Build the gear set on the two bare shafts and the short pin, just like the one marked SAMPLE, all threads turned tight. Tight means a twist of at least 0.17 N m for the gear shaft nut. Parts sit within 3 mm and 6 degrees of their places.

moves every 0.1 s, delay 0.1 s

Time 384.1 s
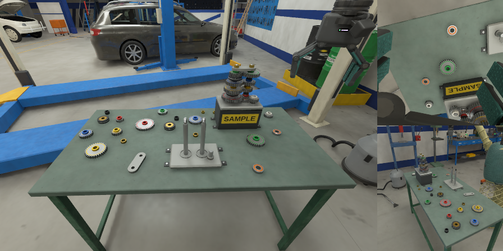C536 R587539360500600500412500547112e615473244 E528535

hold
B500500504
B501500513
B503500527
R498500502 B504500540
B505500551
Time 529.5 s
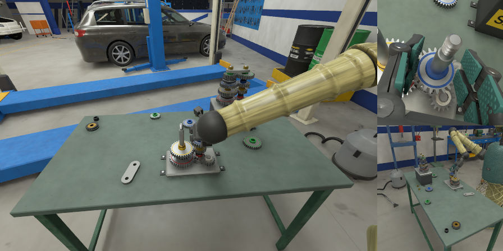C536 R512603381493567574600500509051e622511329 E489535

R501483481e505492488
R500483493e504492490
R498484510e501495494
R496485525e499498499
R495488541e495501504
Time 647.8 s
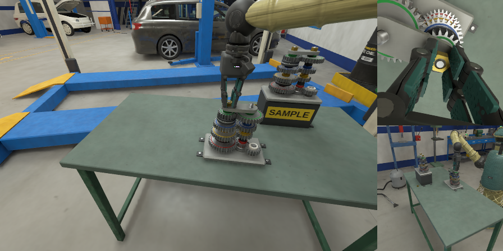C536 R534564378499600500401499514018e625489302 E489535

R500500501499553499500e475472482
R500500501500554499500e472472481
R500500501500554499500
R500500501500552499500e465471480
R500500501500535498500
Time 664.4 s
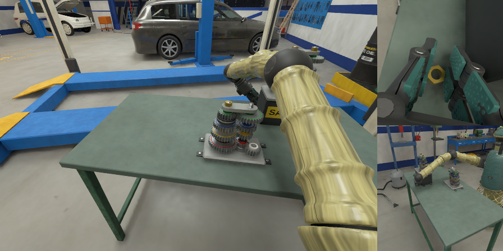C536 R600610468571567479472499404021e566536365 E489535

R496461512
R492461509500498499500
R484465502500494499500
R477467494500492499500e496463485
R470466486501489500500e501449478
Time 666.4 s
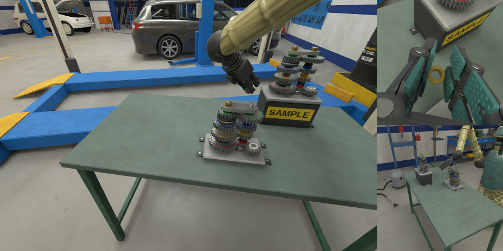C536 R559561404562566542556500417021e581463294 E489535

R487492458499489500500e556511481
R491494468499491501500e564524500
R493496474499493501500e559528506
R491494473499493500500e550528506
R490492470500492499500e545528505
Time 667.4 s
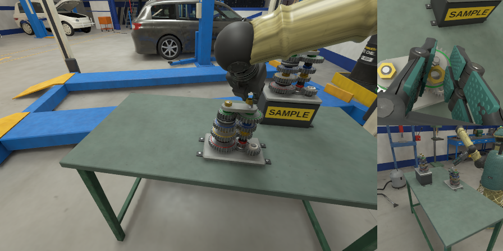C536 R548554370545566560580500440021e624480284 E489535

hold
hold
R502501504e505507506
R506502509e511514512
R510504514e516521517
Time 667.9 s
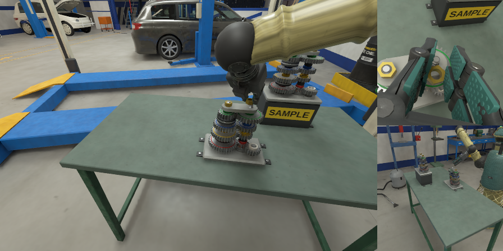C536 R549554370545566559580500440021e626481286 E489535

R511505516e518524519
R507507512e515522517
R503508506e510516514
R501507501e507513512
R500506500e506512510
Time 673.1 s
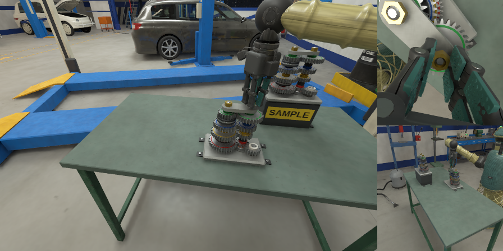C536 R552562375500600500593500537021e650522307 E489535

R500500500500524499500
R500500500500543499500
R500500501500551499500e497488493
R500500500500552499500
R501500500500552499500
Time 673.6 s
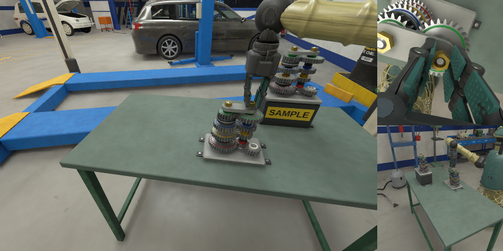C536 R552562375500600500597500475021e649518305 E489535

R501500500500553499500e495485492
R501500501500554499500
R501500501499554499500
R500500501499555499500e492481491
R501500500500555499500
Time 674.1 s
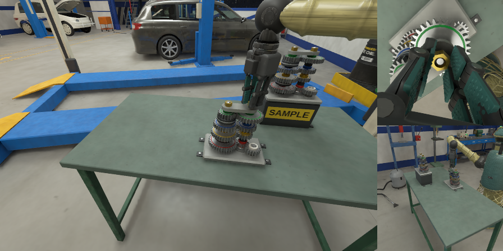C536 R552562375500600500531500405021e646509300 E489535

R501500500500555499500
R501500500499555499500e487478488
R501500500499556499500
R501500500499556499500e484475487
R501500500499555499500
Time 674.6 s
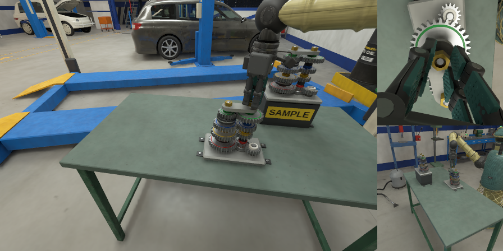C536 R552562375499600500434500425021e640498294 E489535

R501500500499555499500e479471485
R501500500500553499500
R501500500500552499500e482479489
R501500500499551499500e492492496
R501500500499550499500e497498500
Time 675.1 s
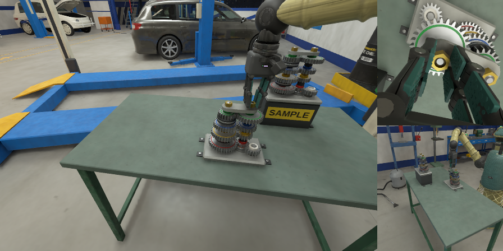C536 R553563375499600500401499514021e631485286 E489535

R500500500500550499500e499500500
R500500500500550499500e500500500
R501500500500550500500e500500501
R501500500500550500500e500500500
R501500500499550500500e499500501
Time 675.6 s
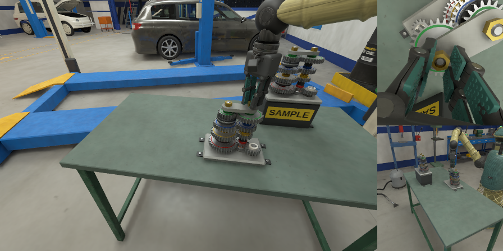C536 R552563375499600500453499588021e630485286 E489535

R500500501499550500500e500501501
R500500501500549499500e500501501
R500500501500534499500e500501501
hold
R501500501500502500500
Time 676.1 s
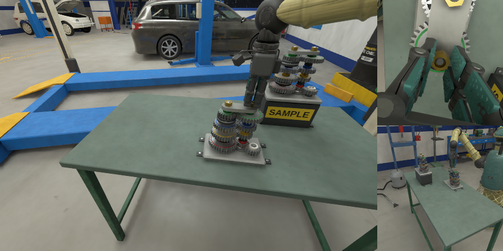C536 R552562375500600500528500596021e630485286 E489535

hold
R500500500500500500500
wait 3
R500500500500500500512
hold
hold
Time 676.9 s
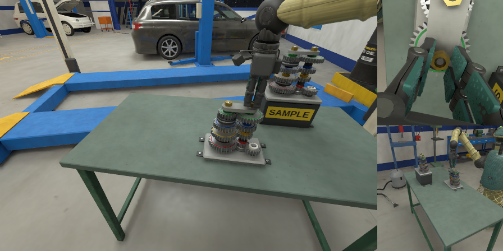C536 R552562375499600500529500596031e630485286 E489535

hold
R499500500500499500500
R499500500500485500500
R500500500500464500500e517520512
R501500500500450500500e522529517
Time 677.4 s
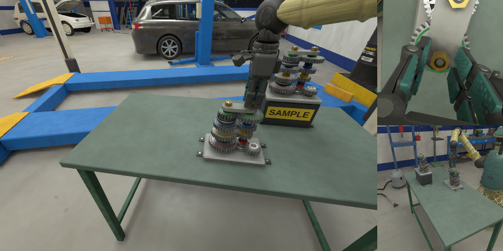C536 R552562375500600500512500599034e631486287 E489535

R501500501500445500500e521529517
R499500500500445500500e517527516
R498500499500446500500
R499500499500446500500e513524514
R500500500500446500500
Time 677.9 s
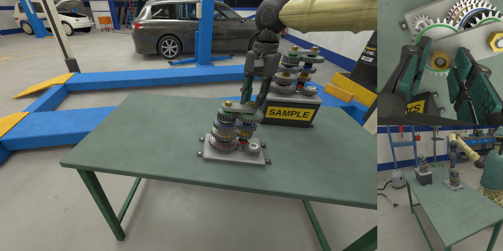C536 R552562375500600500422500563034e641500295 E489535

R500501500500445500500e510521513
R499500500500445500500
R499500500500446500500e507519511
R499500500500446500500
R500500500500446500500
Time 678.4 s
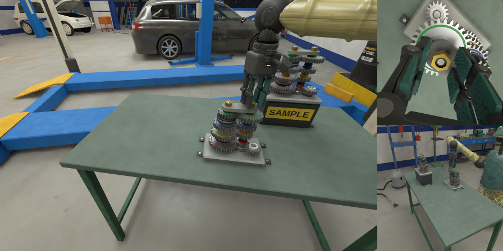C536 R553562376500600500406500466034e646511301 E489535

R500499499500447500500e505515509
R499500499500448500500
R499501500500448500500
R499500500500448500500e504514508
R499499499500448500500
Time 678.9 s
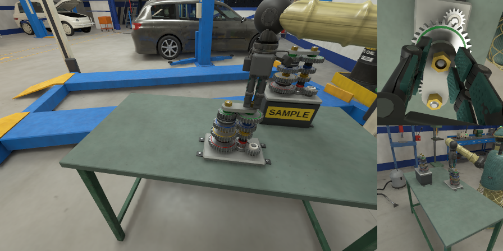C536 R552563375500600500478500403034e649519306 E489535

R500500500500448500500
R499500500500448500500e503512506
R499500499500448500500
R500500500500449500500
R500500500500449501500e502512506
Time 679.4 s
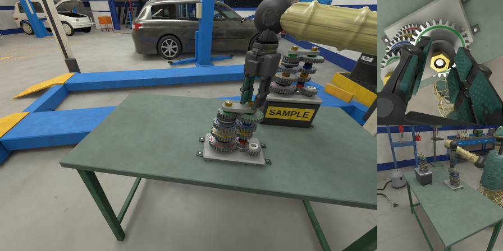C536 R552563375501600500568500427034e650525309 E489535

R499500500500448500500
R500501500500448500500
R499500500500448500500
R499499499500448500500e501510506
R499499500500448500500
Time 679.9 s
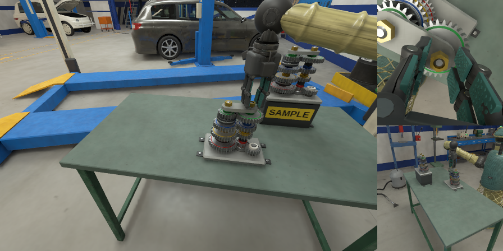C536 R552563376500600500599500516034e651530312 E489535

R500500500500449500500
R500500500500465500500
R499500499500486500500
hold
hold
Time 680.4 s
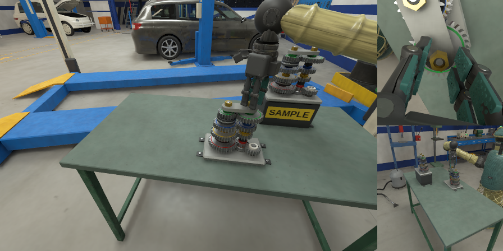C536 R552563375500600500572500569034e651534314 E489535

R500499500500500500478
hold
hold
R499500500
R500500500500502500500
R500500500500518500500e500499499
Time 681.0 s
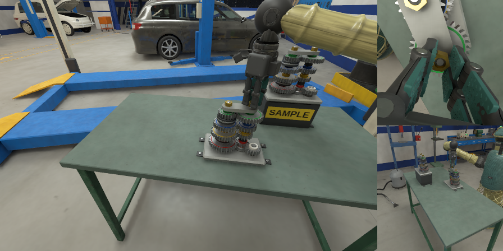C536 R552563375500600500572500570019e651533314 E489535

R500500500500539500492
R500500500500551500500e500494496
R500500500500554500500
R500500500500553500500
R500500500500552500500e499493496
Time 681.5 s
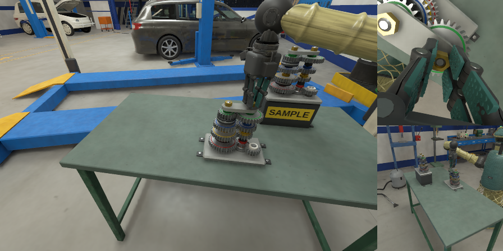C536 R552563375500600500600500508018e651531312 E489535

R500500500500553500500
R500500500499553500500
R500500500499553499500
R500500500500553499500e498490495
R500500500500553499500
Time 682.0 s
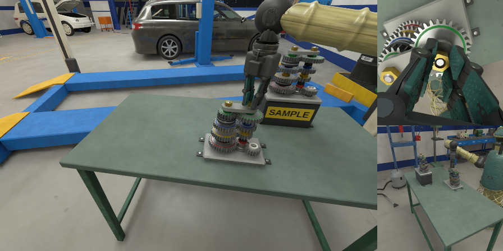C536 R552563375500600500561500421018e650525309 E489535

R500500500499553500500
R500500500500553499500e497489494
R500500500500554499500
R500500500499553500500
R500500500499553500500e496486493
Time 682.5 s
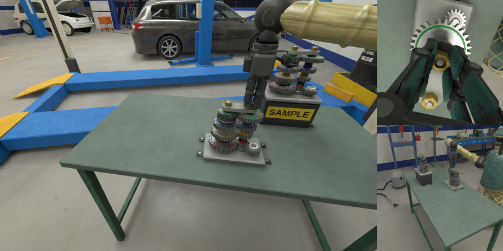C536 R552563375500600500467500406018e649519306 E489535

R500500500499553499500
R500500500499553499500e495486493
R500500500500553500500
R500500500500554500500e494484491
R500500500500553499500
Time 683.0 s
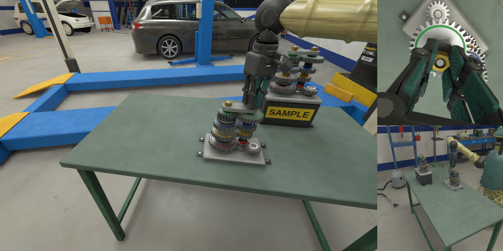C536 R552563375499600500403499477018e647512301 E489535

R500500500500554499500e492481490
R500500500499555500500
R500500500499556500500e488478488
R500500500500556499500
R500500500500555499500e484475486
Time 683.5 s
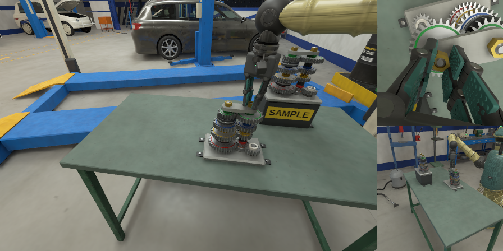C536 R552563375499600500430499571018e642501296 E489535

R500500501499554499500
R500500501499537499500e486482491
R500500501500515499500
hold
hold
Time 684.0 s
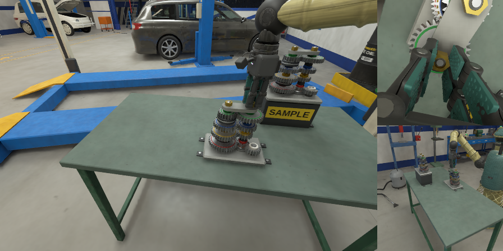C536 R552563375499600500497500600018e636491290 E489535

R500500500500500500500
hold
hold
hold
R500500500500500500500
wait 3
R500500500500500500515
hold
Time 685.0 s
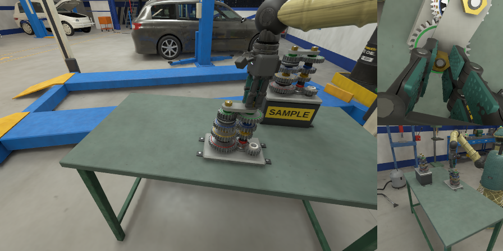C536 R552563375499600500498500600018e635491290 E489535

hold
hold
R499499500500497500500
R499500500500479500500
R500500500500458500500e514521512
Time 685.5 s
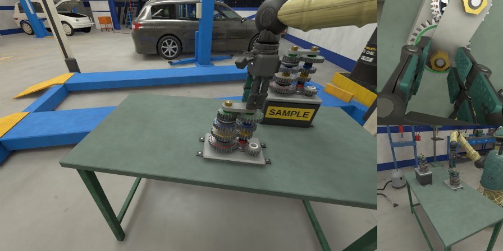C536 R552563375499600500496500600034e635491290 E489535

R501500500501448500500e517527515
R500500500500446500500e516526515
R499500499500447500500
R499500500500447500500e510521513
R500500500500446500500
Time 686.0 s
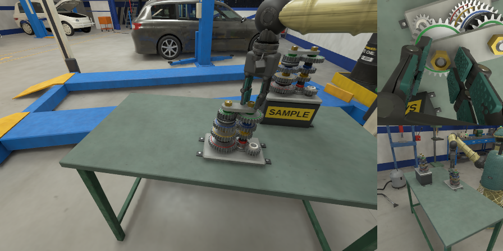C536 R553563375500600500419500559034e643503297 E489535

R500500500500447500500e508519511
R499500499500447500500
R499500500500446500500e506518511
R499500500500446500500
R499500500500447500500
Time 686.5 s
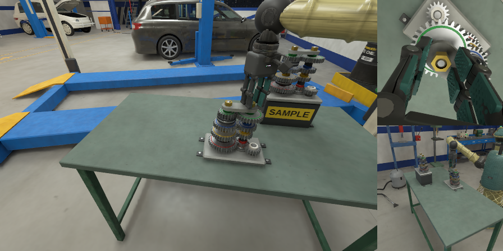C536 R553563376500600500407500463034e647513303 E489535

R499500499500447500500e505515508
R499499499500447500500
R500500500500446501500
R500500500500446501500e504514507
R500500500500447500500
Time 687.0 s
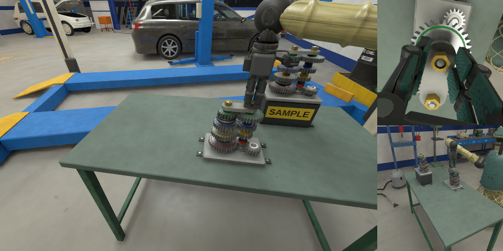C536 R553563375500600500482500402034e649520306 E489535

R499501500500447500500
R499500500500446500500e502512507
R499499499501446500500
R500500500500447500500
R500499500500447500500e502510506
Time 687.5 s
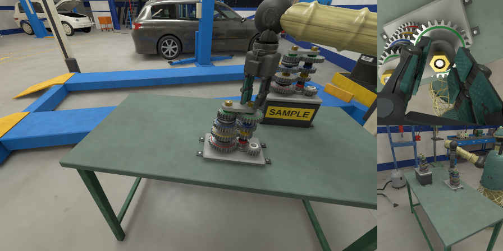C536 R553563375500600500573500432034e651527310 E489535

R499500500500448500500
R499501500500448500500
R499500499500449500500e502510504
R499499499500450501500
R500500500500464500500
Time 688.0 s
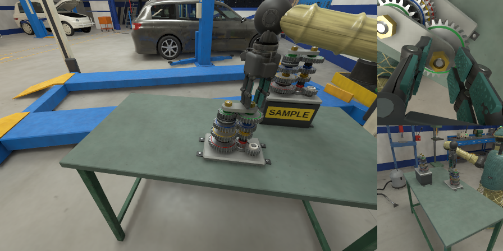C536 R552563375500600500597500523034e651532313 E489535

R500500500500485500500
R499499500500497500500
hold
R499500500500500500477
hold
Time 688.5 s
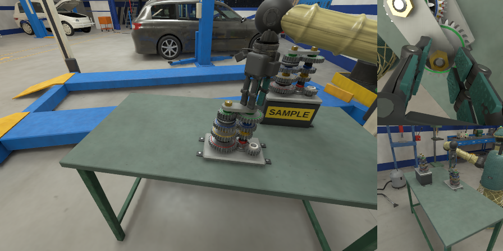C536 R553563375500600500585500553034e651533314 E489535

hold
hold
R500499500500501500500
R500499500500516500500
R500499500500536500500e500496497
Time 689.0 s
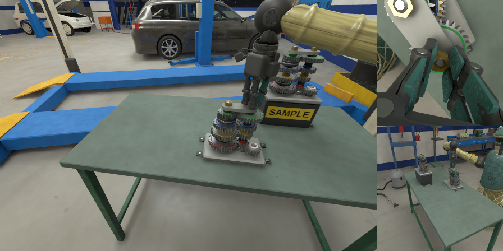C536 R552563375500600500585500553019e651533314 E489535

R500499500500548500500
R500499500500551500500
R500499500500552499500e499492496
R500499500500553499500
R500499500500553500500
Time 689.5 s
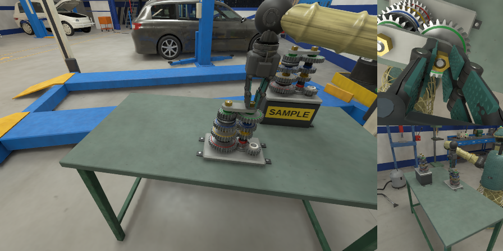C536 R552563375500600500596500473018e651529312 E489535

R500499500500553500500
R500499500499554499500e498490496
R500499500499554499500
R500499500500553500500
R500499500500553500500e497489494
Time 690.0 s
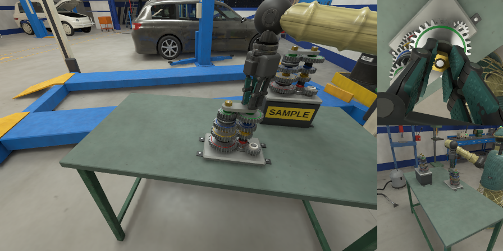C536 R552563375500600500529500404018e650524309 E489535

R501499500499554499500
R500499500499554499500
R500499500500554499500e496487493
R500499500500553500500
R500499500500554500500
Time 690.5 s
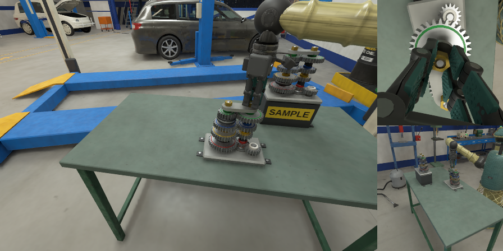C536 R552563375500600500434500425018e649517305 E489535

R500499500500554499500e495484492
R500499500499554499500
R500499500499554500500e493483491
R500499500500553499500
R501499500500553499500e491481489
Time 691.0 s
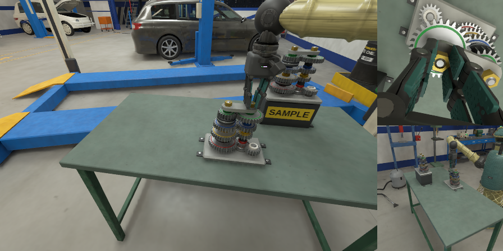C536 R552563375499600500401499516018e646509300 E489535

R500500500500553499500
R500500500500554499500e487477488
R500500500499554499500
R501500501499553499500e484475486
R501500500500541499500
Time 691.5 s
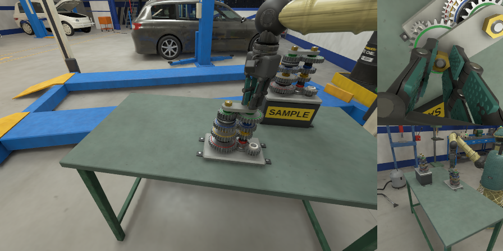C536 R552563375499600500460500592018e640497293 E489535

R501499500500521499500
hold
hold
R500500500500500500500
hold
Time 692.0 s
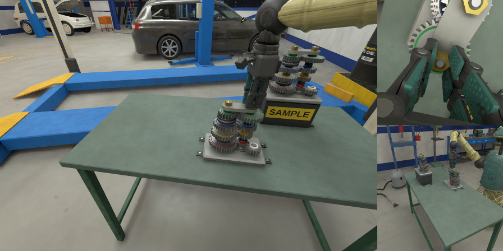C536 R552563375499600500498500600018e636492290 E489535

hold
hold
R500500500500500500500
hold
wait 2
R500500500500499500515
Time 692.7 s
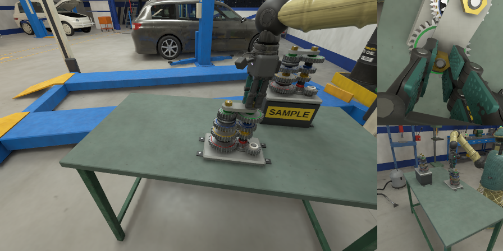C536 R552563375499600500499500600018e636492290 E489535

hold
hold
hold
hold
R499499500500486499500
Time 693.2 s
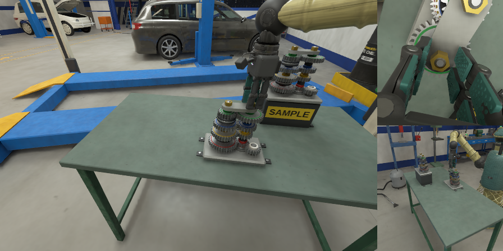C536 R552563375499600500498500600034e636492290 E489535

R500499500500465499500e511516511
R500500500500452500500
R501501500500447501500e516526514
R499500500500447500500e514525514
R499499500500447500500
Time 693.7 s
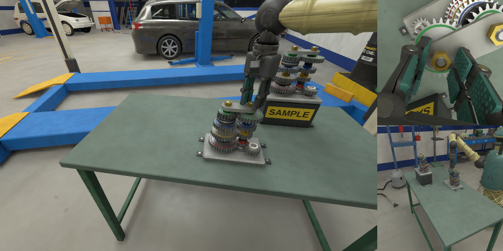C536 R553563375499600500431500572034e641500295 E489535

R499500500500446500500e509520512
R500500500500446500500
R500500499500447500500e507519511
R499500499500447500500
R499500500500446500500e506517510
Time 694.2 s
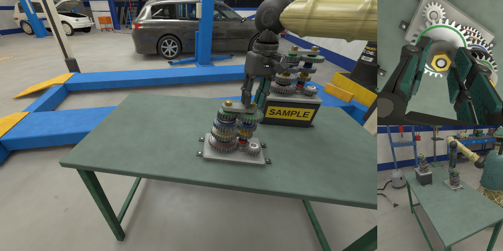C536 R553563375500600500402500481034e646511301 E489535

R499500500500446500500
R500500500500447500500
R499500499500447500500e504514508
R499500499500446500500
R500500500500447500500
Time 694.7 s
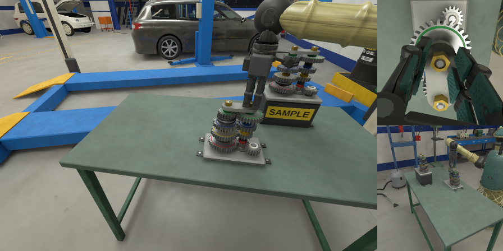C536 R552563375500600500464500407034e649519306 E489535

R500499500500447500500e503513507
R499500500500446500500
R499501500500446500500
R499500500500447501500e503512506
R499499500500447501500
